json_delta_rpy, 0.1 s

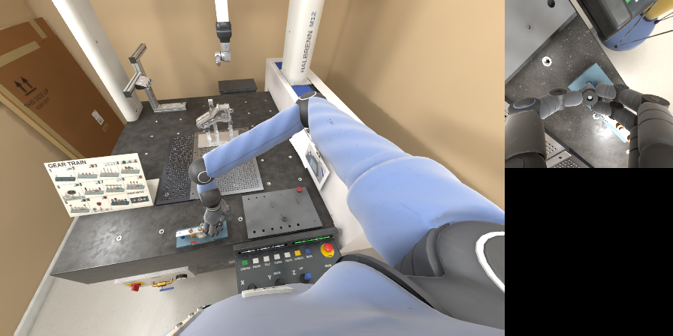R 512 22 66, 0 0 -100, -67 74 1, 17, tips 0 -21 159, 15 19 160, -15 17 159. Base. Camera 133 -26 872, 63 -19 -75, -28 -96 0

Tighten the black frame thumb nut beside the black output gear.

{"arm": {"position": {"x": 0.3, "y": 0.3, "z": 0.2}, "rotation": {"roll": -0.1, "pitch": -0.2, "yaw": 8.6}, "grip": 0.14, "thumb": {"thumb_x": 0.0, "thumb_y": -1.0, "thumb_z": -0.3}}}
